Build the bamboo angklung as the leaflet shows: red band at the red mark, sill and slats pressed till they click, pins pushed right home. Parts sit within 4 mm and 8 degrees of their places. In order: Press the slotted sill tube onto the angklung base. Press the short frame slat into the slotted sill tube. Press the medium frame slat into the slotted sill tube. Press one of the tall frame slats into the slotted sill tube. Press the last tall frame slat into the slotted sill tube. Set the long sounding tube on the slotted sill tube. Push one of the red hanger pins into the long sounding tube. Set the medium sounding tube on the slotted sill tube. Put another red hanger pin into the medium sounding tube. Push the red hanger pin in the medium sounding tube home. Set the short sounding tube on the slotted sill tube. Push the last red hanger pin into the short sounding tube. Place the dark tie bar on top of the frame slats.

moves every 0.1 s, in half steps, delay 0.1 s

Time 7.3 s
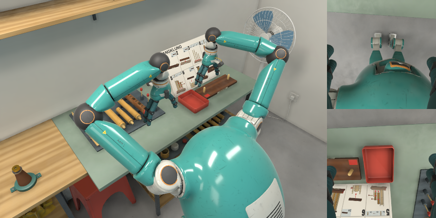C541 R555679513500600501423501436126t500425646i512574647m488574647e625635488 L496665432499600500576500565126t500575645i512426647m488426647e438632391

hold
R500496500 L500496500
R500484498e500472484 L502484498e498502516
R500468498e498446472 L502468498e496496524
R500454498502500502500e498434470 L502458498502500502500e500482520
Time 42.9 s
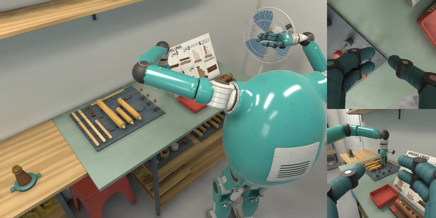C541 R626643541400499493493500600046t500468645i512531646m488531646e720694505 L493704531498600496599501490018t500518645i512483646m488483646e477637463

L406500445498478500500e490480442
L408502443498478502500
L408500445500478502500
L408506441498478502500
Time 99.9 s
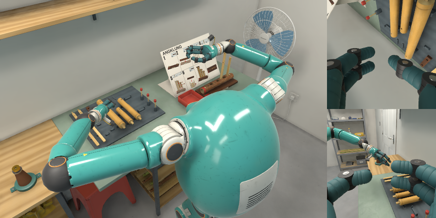C541 R533644509409500459459499591023t500479630i512520630m488520630e653666509 L435687473517545588440575473018t500518646i512483647m488483647e429641349

B512472476
B511476480
B509480484
B507486488
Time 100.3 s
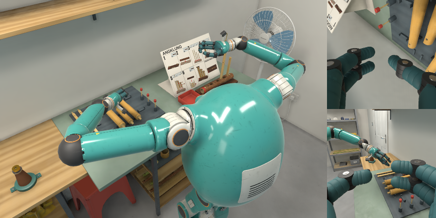C541 R546644519406500465465499594023t500479630i512520630m488520630e664666511 L445687488522545587439575476018t500518646i512483647m488483647e432641363

B504492492
hold
hold
hold
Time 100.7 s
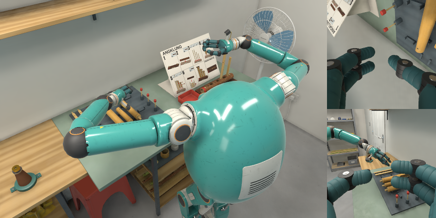C541 R549644522406500467467499594023t500479630i512520630m488520630e669666512 L449687493524545586438575478018t500518646i512483647m488483647e433641371

hold
hold
L498502502496496496500
L492506500494492492500
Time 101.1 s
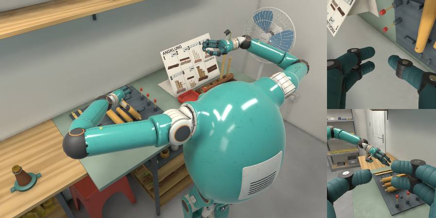C541 R549644522406500466466499594023t500479630i512520630m488520630e669666512 L448687493524545586439576477018t500518646i512483647m488483647e433641370

L488510502490488488500
L486512502488484486500
L482512504486480482500
L478514502484476480500
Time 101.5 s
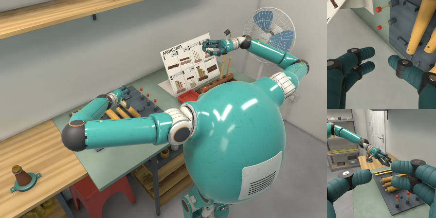C541 R549644522406500467467499594023t500479630i512520630m488520630e669666512 L446690493520550585449579465018t500518646i512483647m488483647e433635373

L476514502482476480500
L476516500482476478500
L476516500484474478500
L476514502484474478500
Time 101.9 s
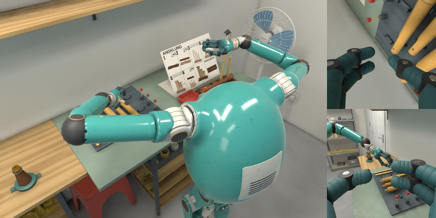C541 R549644522406500467467499594023t500479630i512520630m488520630e669666512 L440693494513557581470580448018t500518646i512483647m488483647e433632376

L478514502484474478500
L476516500484472480500
L476514500484472480500
L476516500486474480500
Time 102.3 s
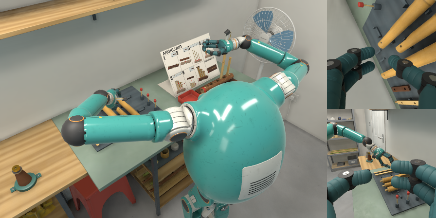C541 R549644522406500467467499594023t500479630i512520630m488520630e669666512 L435697494507565576495576435018t500518646i512483647m488483647e432635378

L476516500486474480500
L476514500486472480500
L476514500486472480500
L476514498486472482500
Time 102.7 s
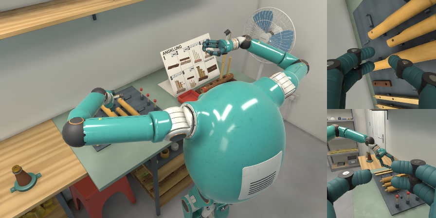C541 R549644522406500467467499594023t500479630i512520630m488520630e669666512 L430700494503572570521568429018t500518646i512483647m488483647e430639380

L476514498486472482500
L476514498486472482500
L474514500486470482500
L474514498486470482500
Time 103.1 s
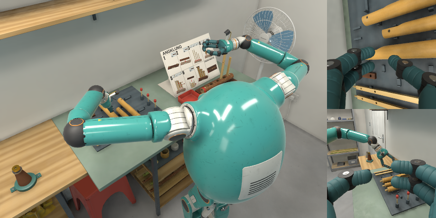C541 R549644522406500467467499594023t500479630i512520630m488520630e669666512 L424703493500579562545555430018t500518646i512483647m488483647e429643383

L476514498486470484500
L474512498488470484500
L474514498488470484500
L474514498486470486500
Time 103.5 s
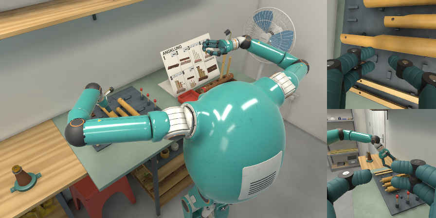C541 R549644522406500467467499594023t500479630i512520630m488520630e669666512 L418706492498584554567541438018t500518646i512483647m488483647e428646387

L474514498486470486500
L474512498488468486500
L476512496488468486500
L476514496488468486500
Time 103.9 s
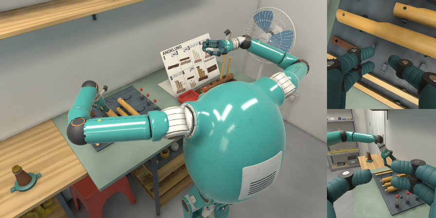C541 R549644522406500467467499594023t500479630i512520630m488520630e669666512 L413710492496589544584527453018t500518646i512483647m488483647e427650391

L476512496488468488500
L476512496486468490500
L476512496486468490500
L476512498488468490500
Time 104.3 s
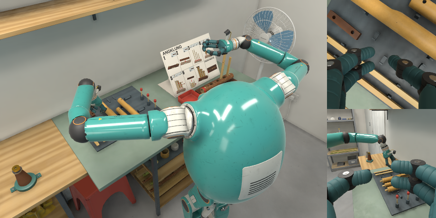C541 R549644522406500467467499594023t500479630i512520630m488520630e669666512 L407713490495594533596513475018t500518646i512483647m488483647e427654398

L476512498488468490500
L478512496486468490500
L480512496486466492500
L480510496486466494500
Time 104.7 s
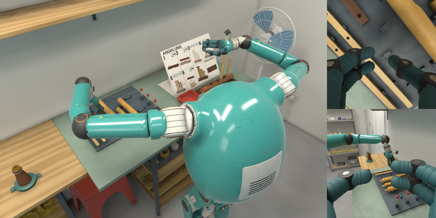C541 R549644522406500467467499594023t500479630i512520630m488520630e669666512 L402715489496597524600505496018t500518646i512483647m488483647e427656403

L482510496486468494500
L482510496486468494500
L484510498486466496500
L486510498486466496500
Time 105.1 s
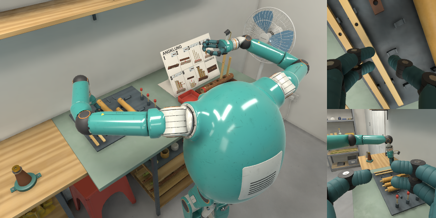C541 R549644522406500467467499594023t500479630i512520630m488520630e669666512 L398718488496599513598501521018t500518646i512483647m488483647e427657410

L488512496484468498500
L490510498484468498500
L492510500484468500500e508498542
L494510498484470502500
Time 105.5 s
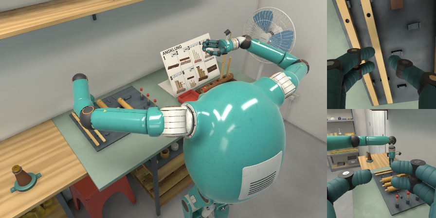C541 R549644522406500467467499594023t500479630i512520630m488520630e669666512 L396720487497600500589503545018t500518646i512483647m488483647e429659418

L498508498484474502500
L502508500486480502500
L500506500490486504500
L500504500494490502500
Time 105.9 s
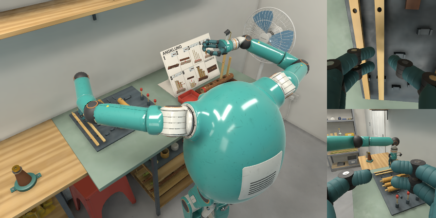C541 R549644522406500467467499594023t500479630i512520630m488520630e669666512 L395722487497599489580509560018t500518646i512483647m488483647e431659426

L502502500496494500500
hold
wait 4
L498500498
hold
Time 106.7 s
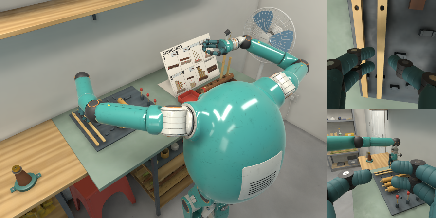C541 R549644522406500467467499594023t500479630i512520630m488520630e669666512 L395722487497599486577511562018t500518646i512483647m488483647e431660428

hold
hold
L500512502500500502500
L498522502500498502500
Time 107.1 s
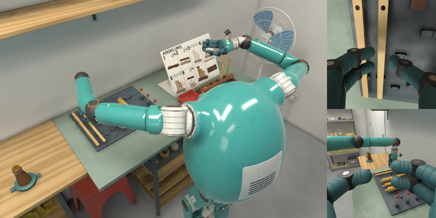C541 R549644522406500466466499594023t500479630i512520630m488520630e669666512 L395722487496599486577511562018t500518646i512483647m488483647e431660428

L498526502500498502500
L500526502
L500526500500500502500
L498526498
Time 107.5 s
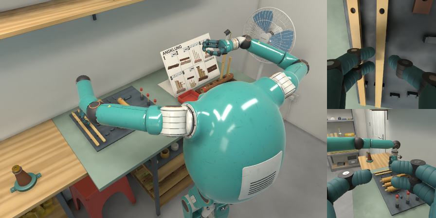C541 R549644522406500467467499594023t500479630i512520630m488520630e669666512 L395728487495599486577512563018t500518646i512483647m488483647e432662429

L498524496
L500522496
L500514498
hold
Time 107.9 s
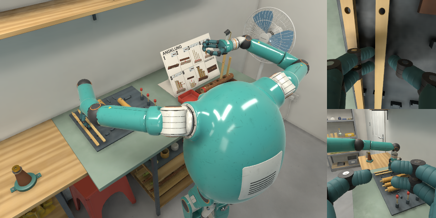C541 R549644522406500467467499594023t500479630i512520630m488520630e669666512 L395733486495599486577513563018t500518645i512483647m488483647e432665429

hold
Lt500501500
Lt500496500i500505500m500504500
Lt500495500i500506500m500505500
Lm500505500
Lt500495500i500500499m500500499
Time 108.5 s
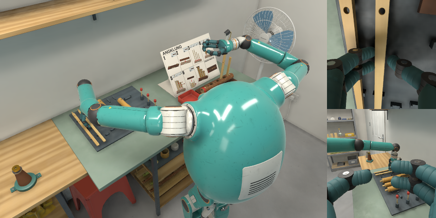C541 R549644522406500467467499594023t500479630i512520630m488520630e669666512 L395733486495599486577513563014t500515645i512485647m488484647e433665429

Lt500495498i500506497m500505498
Lt500484492i500516493m500514494
Lt500474485i500525489m500524490
Lt500472482i500527487m500526488
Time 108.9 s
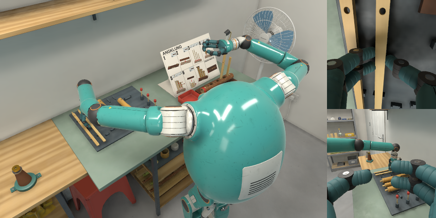C541 R549644522406500467467500594023t500479630i512520630m488520630e669666512 L395733486495599486576513563009t500512645i512486647m488486646e433665429

hold
Lm500524488
Lt500473483
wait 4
L502498502
hold
hold
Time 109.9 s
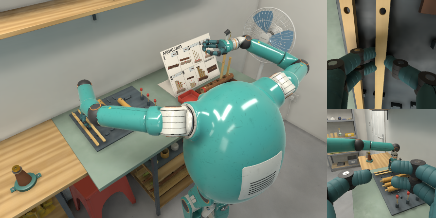C541 R549644522406500466466499594023t500479630i512520630m488520630e669666512 L395733486494599486576513563007t500511644i512487646m488487646e433665429

L502486502
L502474502
L504468502
L506470502502500500500
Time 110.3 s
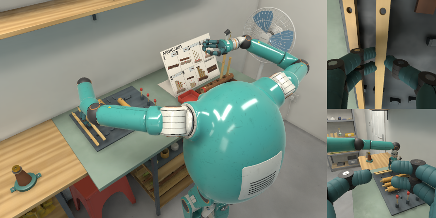C541 R549644522406500467467499594023t500479630i512520630m488520630e669666512 L395730487494599486577513563007t500511644i512487646m488487646e432664429

L516466506504504498500
L532464510506506496500
L548458516510508494500
L562452522512512494500e490476474
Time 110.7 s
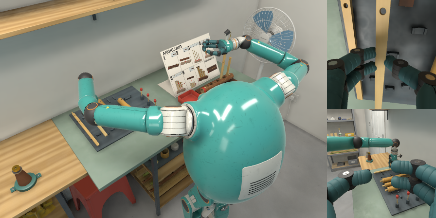C541 R549644522406500466466499594023t500479630i512520630m488520630e669666512 L402721489496600492579508560007t500511644i512487646m488487646e430660424

L572448524514514494500
L582448528518514492500
L586452532520516492500
L588458534520518492500
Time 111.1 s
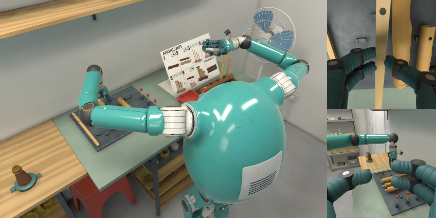C541 R549644522406500466466499594023t500479630i512520630m488520630e669666512 L420710496500600505586497551007t500511644i512487646m488487646e428656419

L592466535522516490500
L592470537524516490500
L592474539524518490500
L594478539524518492500
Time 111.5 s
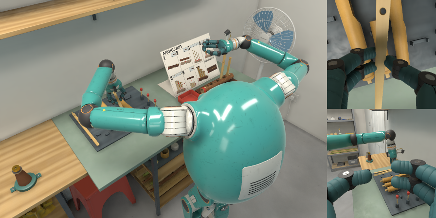C541 R549644522406500466466499594023t500479630i512520630m488520630e669666512 L437703503507598520591485539007t500511644i512487646m488487646e428656418

L594482539524518492500e502510510
L594484541524518490500e504512514
L594486541524518490500
L594486541526518492500
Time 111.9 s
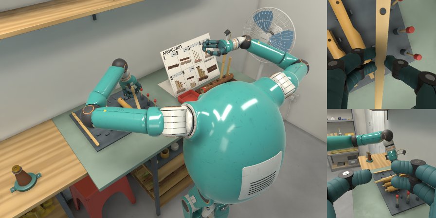C541 R549644522406500466466499594023t500479630i512520630m488520630e669666512 L458699512517592535594474523007t500511644i512487646m488487646e429659420

L596490541526518492500
L596488541526518492500
L594486543524518490500
L594486543524516490500
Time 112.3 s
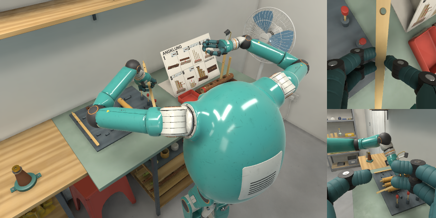C541 R549644522406500466466499594023t500479630i512520630m488520630e669666512 L480696522527583549594466504007t500511644i512487646m488487646e432665426

L594486541526516492500
L594486541526516492500
L594484541526516492500e530526542
L594484541526516492500e532524544
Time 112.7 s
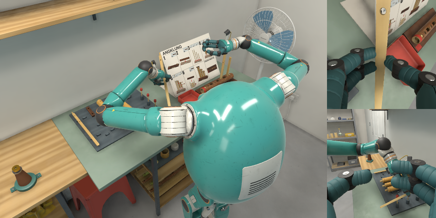C541 R549644522406500466466499594023t500479630i512520630m488520630e669666512 L504692532540569560591461483007t500511644i512487646m488487646e439673438

L594484541526516492500
L592486541526514494500
L594482541526514494500
L594484541526514494500
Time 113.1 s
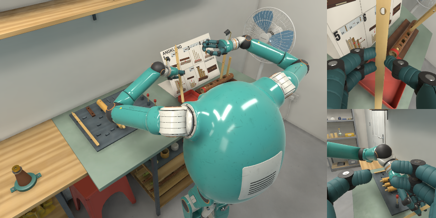C541 R549644522406500466466499594023t500479630i512520630m488520630e669666512 L522689540549556566587462468007t500511644i512487646m488487646e445678446

L594486543528512494500
L594488541528512496500e558526542
L594488541530512496500e560522540
L596490541532512498500e564522538
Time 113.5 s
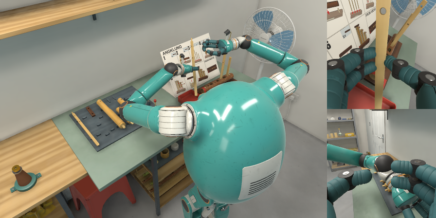C541 R549644522406500467467499594023t500479630i512520630m488520630e669666512 L543685550558540571581468452007t500511644i512487646m488487646e458684456

L596494541532512500500
L594496543532512500500t500473484i500525488m500525487
L588498540534510502500
L582502538534510504500
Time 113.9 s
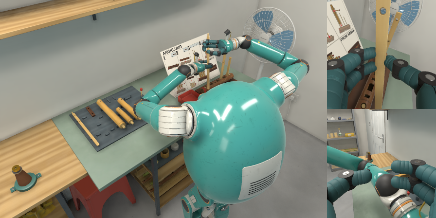C541 R549644522406500467467499594023t500479630i512520630m488520630e669666512 L564684559565523572576481438007t500511644i512487646m488487646e473688464

L568506532528508504500
L554506526522506504500
L538506520518506504500
L524504514514504504500
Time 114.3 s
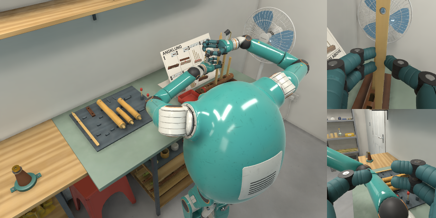C541 R549644522406500467467499594023t500479630i512520630m488520630e669666512 L579684565569510571572497431007t500511644i512487646m488487646e486689470

L512504506
hold
hold
hold
L500502508500506500500
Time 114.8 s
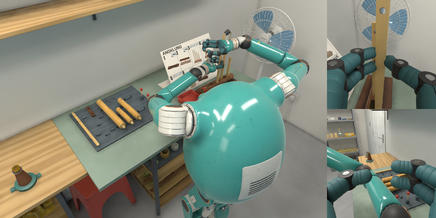C541 R549644522406500467467499594023t500479630i512520630m488520630e669666512 L581685567570508571571501430007t500511644i512487646m488487646e489688471

L494504518502512498500
L488502524502512498500
L486500522500510500500
L490498514
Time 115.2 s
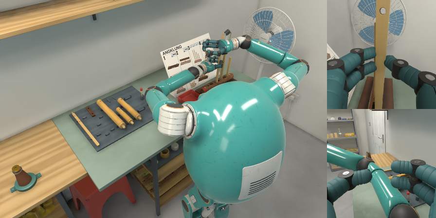C541 R549644522406500467467499594023t500479630i512520630m488520630e669666512 L580685570574507566567501425007t500511644i512487646m488487646e486676476

hold
hold
hold
L498506500
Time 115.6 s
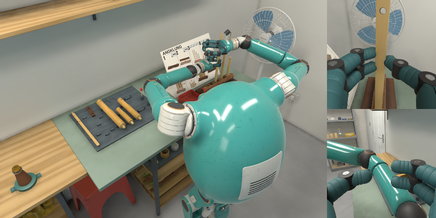C541 R549644522406500466466499594023t500479630i512520630m488520630e669666512 L579685571576507565565501424007t500511644i512487646m488487646e485668479

L498512500
L500516500
L500518500500500500500
hold
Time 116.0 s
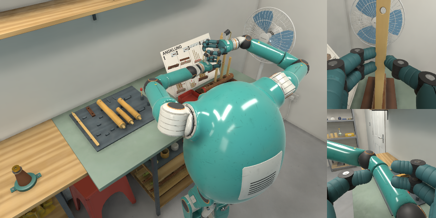C541 R549644522406500467467499594023t500479630i512520630m488520630e669666512 L579686571576506565565501424007t500511644i512487646m488487646e486669479

hold
hold
hold
L498504500
L496494498
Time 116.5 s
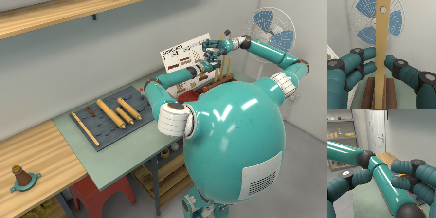C541 R549644522406500467467500594023t500479630i512520630m488520630e669666512 L579686571576506565565501424007t500511644i512487646m488487646e486669478

L498492498
hold
L500496498502500500500
hold
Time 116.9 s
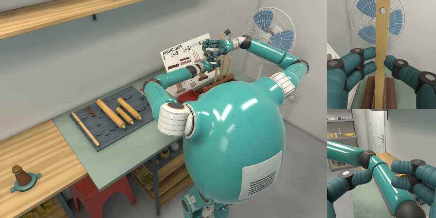C541 R549644522406500467467499594023t500479630i512520630m488520630e669666512 L578685571576507565565501424007t500511644i512487646m488487646e485669478

hold
L502506500
L502512500
L502516500
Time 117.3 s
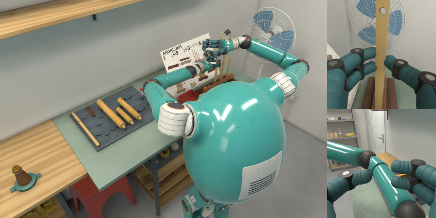C541 R549644522406500466466499594023t500479630i512520630m488520630e669666512 L578685571576507565565502424007t500511644i512487646m488487646e485670478

L500518500
hold
hold
hold
